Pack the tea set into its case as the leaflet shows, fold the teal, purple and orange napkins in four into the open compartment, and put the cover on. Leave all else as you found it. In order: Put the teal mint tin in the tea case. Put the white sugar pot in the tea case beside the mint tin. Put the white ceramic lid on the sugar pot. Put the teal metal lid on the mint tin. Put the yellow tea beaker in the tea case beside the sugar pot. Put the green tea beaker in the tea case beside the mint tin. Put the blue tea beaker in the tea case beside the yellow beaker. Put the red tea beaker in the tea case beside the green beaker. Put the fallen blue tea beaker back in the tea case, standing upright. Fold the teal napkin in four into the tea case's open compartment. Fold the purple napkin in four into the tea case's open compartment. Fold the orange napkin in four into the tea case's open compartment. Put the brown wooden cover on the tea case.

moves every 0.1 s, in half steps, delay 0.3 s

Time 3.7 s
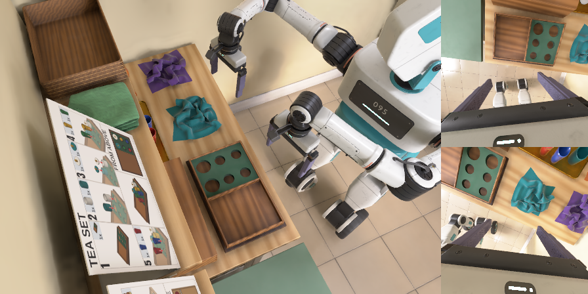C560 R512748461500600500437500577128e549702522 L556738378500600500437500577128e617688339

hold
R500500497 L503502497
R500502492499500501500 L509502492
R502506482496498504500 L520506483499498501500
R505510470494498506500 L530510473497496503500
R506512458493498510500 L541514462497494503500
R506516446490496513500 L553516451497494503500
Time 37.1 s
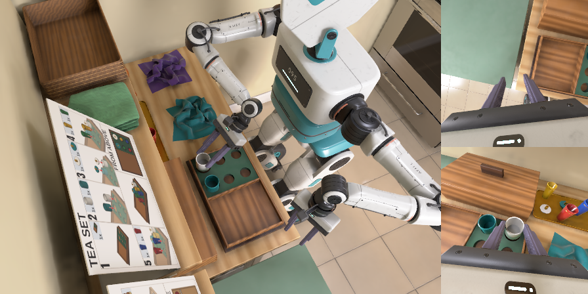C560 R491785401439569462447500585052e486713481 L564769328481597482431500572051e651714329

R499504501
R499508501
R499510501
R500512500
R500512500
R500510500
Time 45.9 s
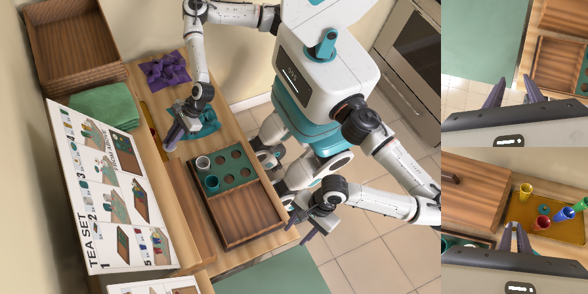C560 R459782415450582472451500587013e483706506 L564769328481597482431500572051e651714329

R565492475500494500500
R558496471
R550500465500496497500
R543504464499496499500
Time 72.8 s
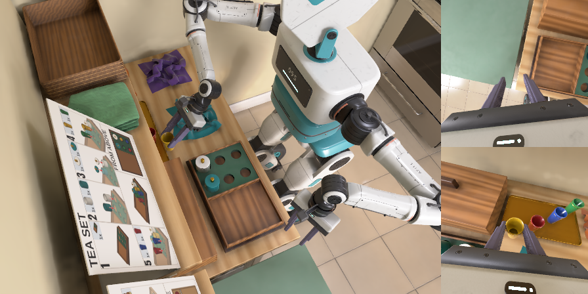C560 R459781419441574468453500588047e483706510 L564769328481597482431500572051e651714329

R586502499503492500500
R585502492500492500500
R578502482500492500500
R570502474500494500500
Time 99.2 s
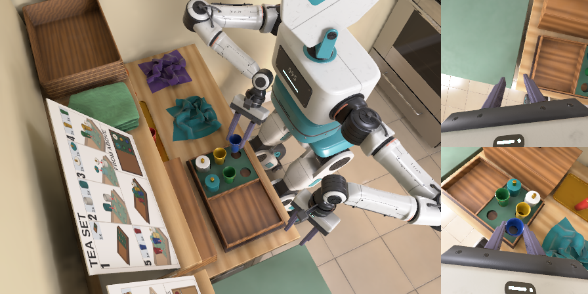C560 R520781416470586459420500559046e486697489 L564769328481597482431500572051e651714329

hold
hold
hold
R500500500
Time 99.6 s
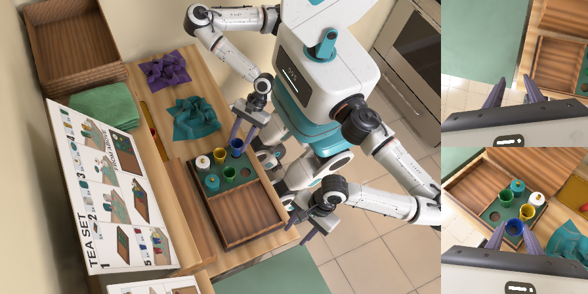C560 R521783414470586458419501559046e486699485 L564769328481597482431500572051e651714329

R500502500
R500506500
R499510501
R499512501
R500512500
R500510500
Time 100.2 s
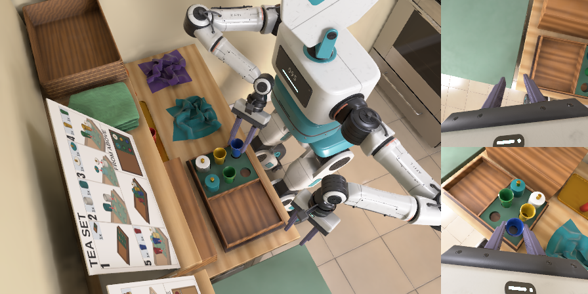C560 R521783414470586458419501559046e486699485 L564769328481597482431500572051e651714329

R500510500
R500512500
R500512500
R500510500
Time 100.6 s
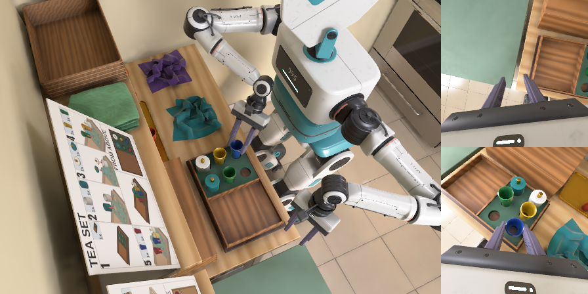C560 R521786414470586458419501559046e486701485 L564769328481597482431500572051e651714329

R500510500
R500508500
R500504500
hold
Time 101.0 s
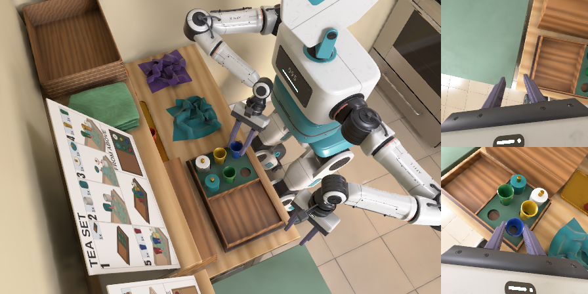C560 R521788414470586458419500559046e486703484 L564769328481597482431500572051e651714329

hold
R500502500500500500513
hold
hold
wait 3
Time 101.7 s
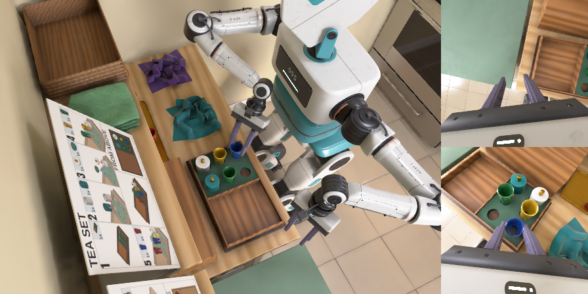C560 R521789414470586458419500559046e486704484 L564769328481597482431500572051e651714329

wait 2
R500496500
R501492501
R501486501
R503480503
R501472504
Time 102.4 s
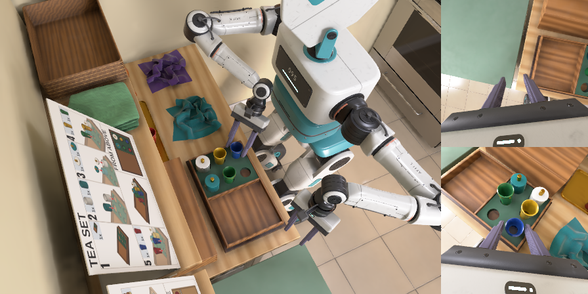C560 R521789414470586458419500559059e486704484 L564769328481597482431500572051e651714329

R499468507
R491468511
R480472517503502500500
R466478525503504500500
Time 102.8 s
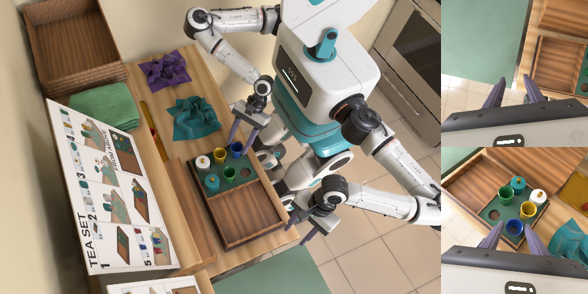C560 R522785414470586458419500559059e486701485 L564769328481597482431500572051e651714329

R453484532501504499500
R443490539501506499500
R435494542504508499500
R429494539504508499500e505492579
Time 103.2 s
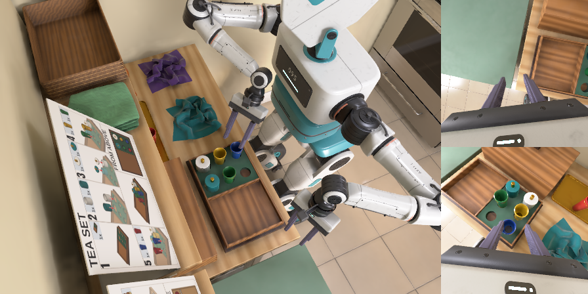C560 R517779418469586460420500560059e486696493 L564769328481597482431500572051e651714329

R425496535503508497503e509492578
R419498529501508499500
R415500525501508499504
R409500519503510500500
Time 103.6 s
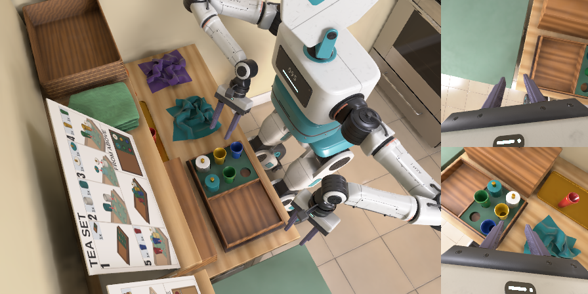C560 R504777426468587463423500564059e485694511 L564769328481597482431500572051e651714329

R405502515503510500505
R405504512503510497500
R405504512503510497500
R405502512501510499500e501502504
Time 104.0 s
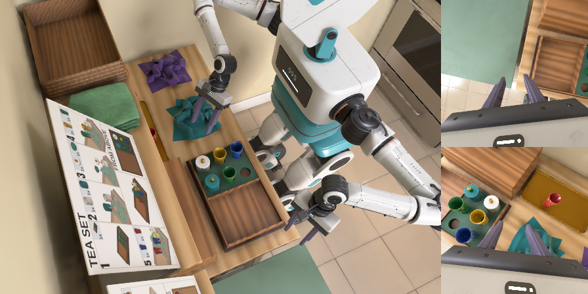C560 R485777432468588466428500569063e488695524 L564769328481597482431500572051e651714329

R407504510501510499500e499502499
R414508506501508501500e494510489
R421516502501506501500e493510484
R434524495500506500500
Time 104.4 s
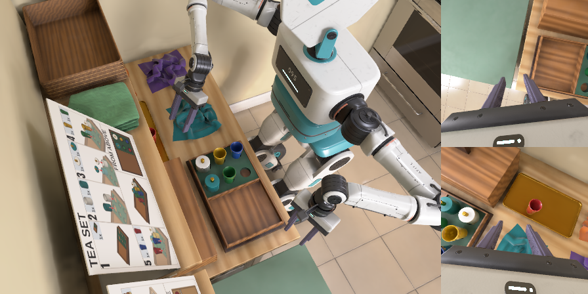C560 R464778435467590470433500574065e488696527 L564769328481597482431500572051e651714329

R446528491
R462534487
R472534486
R480534486
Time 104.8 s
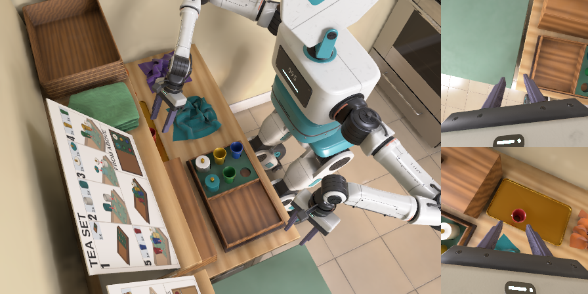C560 R447781435466590472437500577065e487698524 L564769328481597482431500572051e651714329

R485532490
R489526491
R492520494
R496512496
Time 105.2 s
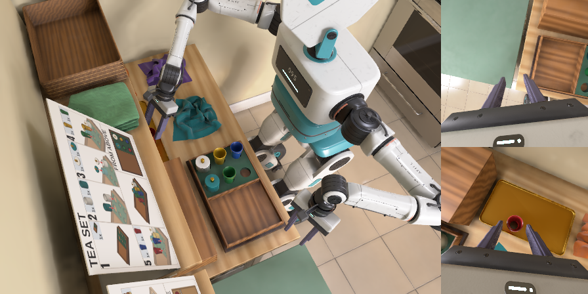C560 R440788432466590473437500578065e485703519 L564769328481597482431500572051e651714329

R497508497
hold
hold
hold
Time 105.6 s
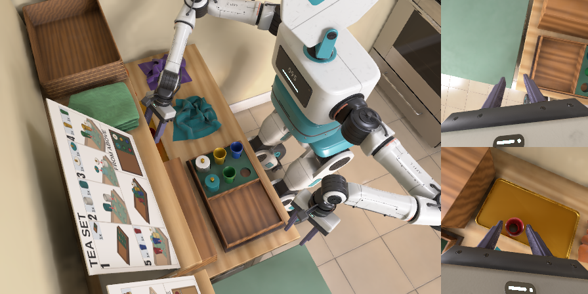C560 R438793431466590473437500578065e484706516 L564769328481597482431500572051e651714329

R500500500500500500475
hold
hold
hold
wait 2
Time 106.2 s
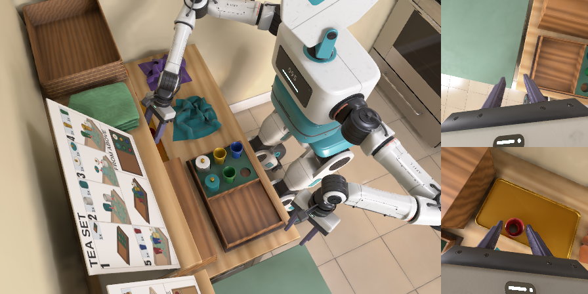C560 R438793431466590472437500578062e484706516 L564769328481597482431500572051e651714329

hold
R500500500500500500492
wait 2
R501498501
R503494500
R504488501
R506482503
R511476506
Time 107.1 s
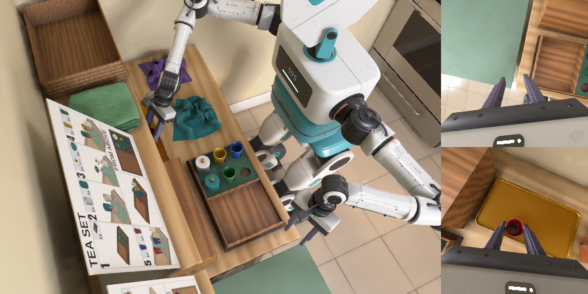C560 R438793431466590473437500578047e484706516 L564769328481597482431500572051e651714329

R520468509
R531464514
R539462517
R545460517
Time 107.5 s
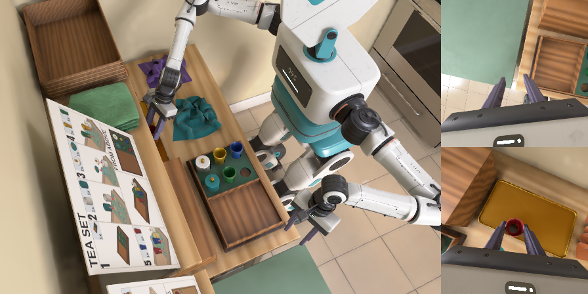C560 R441789432466590472437500578047e484704518 L564769328481597482431500572051e651714329

R552460516
R561466510501498499500e511472520
R568470501
R575476491501496499500
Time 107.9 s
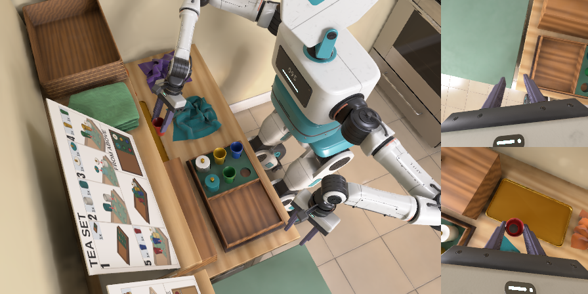C560 R449780435465590472437500578047e487699524 L564769328481597482431500572051e651714329

R581480485500494500500
R585482481500494500500
R588484478501494499500
R588486475500492497500
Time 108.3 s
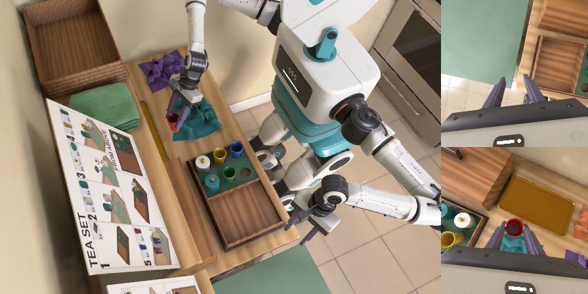C560 R465774435466590472435499576047e488694527 L564769328481597482431500572051e651713329

R588484475499492499500e500476463
R585486475500494500500e499472456
R584486471500494500500e501476443
R580490464501494499500e499480434
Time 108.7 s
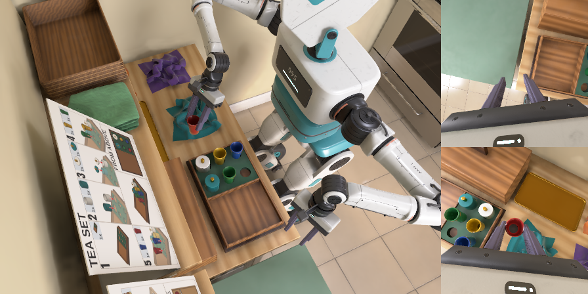C560 R484771430468590470432500573047e488691521 L564769328481597482431500572051e651713329

R574492455500492497500e504482426
R570496448499492499500
R564498443500494500500
R560498438500494500500
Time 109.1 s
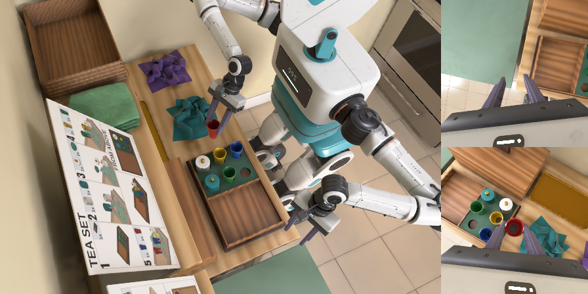C560 R502768423469590469428499570047e488685509 L564769328481597482431500572051e651714329

R560500436499492499500
R559500437499492499500
R556502440499494499500
R550510448500494500500
